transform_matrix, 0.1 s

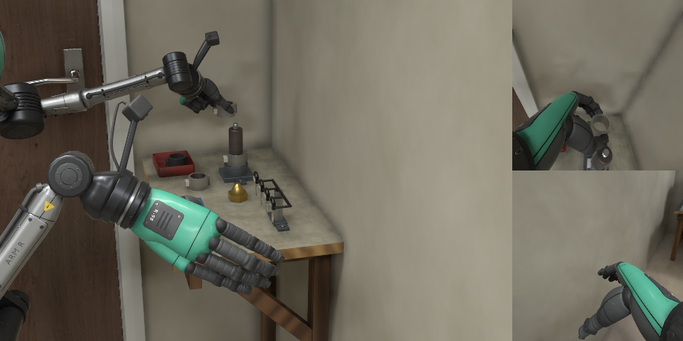R 493 -243 248, 65 50 -57, 58 -81 -5, 96, tips 15 -12 123, 21 106 124, 4 106 125, -13 107 122, -28 104 102. L 517 604 160, 67 28 -69, 38 -92 0, 36, tips 15 -22 124, 24 -73 125, 6 -73 125, -10 -42 57, -22 -41 52. Base. Camera 432 -1109 692, 9 92 -37, 100 -9 0
right matrix: 0.492 0.580 0.649 0.493 0.296 -0.813 0.502 -0.243 0.819 -0.055 -0.571 0.248; gripper: 0.096; thumb: 0.015 -0.012 0.123; index: 0.021 0.106 0.124; middle: 0.004 0.106 0.125; ring: -0.013 0.107 0.122; little: -0.028 0.104 0.102
left matrix: 0.636 0.381 0.671 0.517 0.263 -0.925 0.275 0.604 0.726 0.001 -0.688 0.160; gripper: 0.036; thumb: 0.015 -0.022 0.124; index: 0.024 -0.073 0.125; middle: 0.006 -0.073 0.125; ring: -0.010 -0.042 0.057; little: -0.022 -0.041 0.052
base: 0.000 0.000 0.000

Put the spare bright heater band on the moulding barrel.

right matrix: 0.492 0.580 0.650 0.493 0.296 -0.813 0.502 -0.243 0.819 -0.055 -0.571 0.248
left matrix: 0.624 0.427 0.655 0.499 0.295 -0.904 0.308 0.563 0.724 0.000 -0.690 0.164; gripper: 0.021; thumb: 0.017 -0.046 0.118; index: 0.022 -0.059 0.122; middle: 0.005 -0.061 0.121; ring: -0.011 -0.043 0.056; little: -0.022 -0.042 0.051
